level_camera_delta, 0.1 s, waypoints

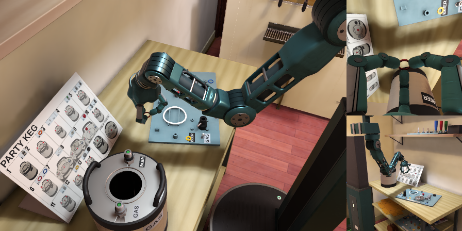R -82 706 654, 1 100 0, 71 0 -70, 18, tips 0 -17 136, 15 9 137, -15 9 137. Base. Camera 1705, 0 73 68, 100 0 0

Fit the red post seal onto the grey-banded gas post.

R470454429499476501485t500502499i495497497m505497497 B500500500
